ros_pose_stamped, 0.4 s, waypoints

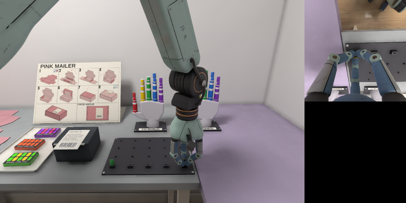R 415 -124 34, 1 0 -100, 4 100 0, 1, tips 0 -8 146, 7 4 147, -8 5 146. Base. Camera -16 -276 400, 80 48 -36, 51 -86 -3
pose: {position: {x: 0.4151, y: -0.1242, z: 0.0335}, orientation: {x: 0.019, y: 1.000, z: -0.001, w: 0.003}}
gripper: {position: 0.0013}
thumb: {thumb_x: 0.0000, thumb_y: -0.0079, thumb_z: 0.1461}
index: {index_x: 0.0075, index_y: 0.0038, index_z: 0.1466}
middle: {middle_x: -0.0084, middle_y: 0.0050, middle_z: 0.1464}
base: {forward: 0.0000, left: 0.0000, turn_left: 0.000}

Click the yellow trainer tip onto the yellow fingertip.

pose: {position: {x: 0.4768, y: -0.0269, z: 0.1409}, orientation: {x: 0.019, y: 1.000, z: -0.001, w: 0.003}}
gripper: {position: 0.0000}
thumb: {thumb_x: 0.0000, thumb_y: -0.0033, thumb_z: 0.1444}
index: {index_x: 0.0000, index_y: 0.0004, index_z: 0.1427}
middle: {middle_x: -0.0010, middle_y: 0.0004, middle_z: 0.1426}
base: {forward: -0.0002, left: 0.0000, turn_left: 0.000}
